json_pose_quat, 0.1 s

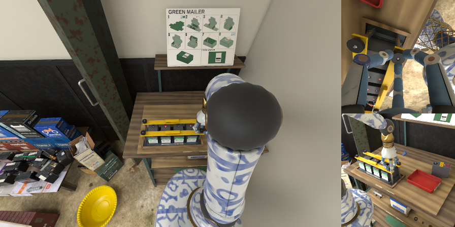R 396 -36 992, -1 1 -100, -98 20 1, 21, tips 0 -18 146, 16 9 146, -16 10 146. Base. Camera 19 148 1548, 67 -3 -74, -4 -100 0
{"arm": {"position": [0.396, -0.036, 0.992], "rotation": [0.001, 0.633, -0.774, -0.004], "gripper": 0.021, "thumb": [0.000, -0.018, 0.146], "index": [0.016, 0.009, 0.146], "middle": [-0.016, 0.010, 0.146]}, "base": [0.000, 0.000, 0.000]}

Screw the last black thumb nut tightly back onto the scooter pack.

{"arm": {"position": [0.396, -0.037, 0.991], "rotation": [0.001, 0.634, -0.773, -0.004], "gripper": 0.006, "thumb": [0.000, -0.009, 0.142], "index": [0.005, 0.002, 0.140], "middle": [-0.005, 0.002, 0.140]}}
